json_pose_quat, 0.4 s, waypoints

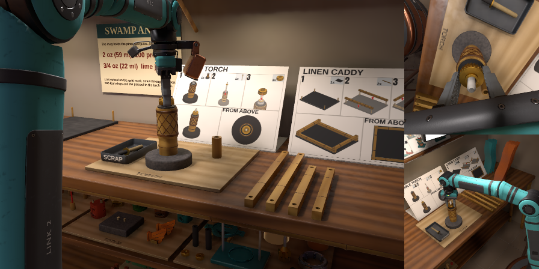R 736 -16 199, 0 0 -100, 94 35 0, 41. Camera -226 -294 364, 95 17 -26, 18 -98 -2
{"arm": {"position": [0.736, -0.016, 0.199], "rotation": [0.001, -0.571, -0.821, -0.001], "gripper": 0.041}}

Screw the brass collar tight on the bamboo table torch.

{"arm": {"position": [0.736, -0.017, 0.196], "rotation": [0.001, -0.837, -0.548, -0.001], "gripper": 0.031}}
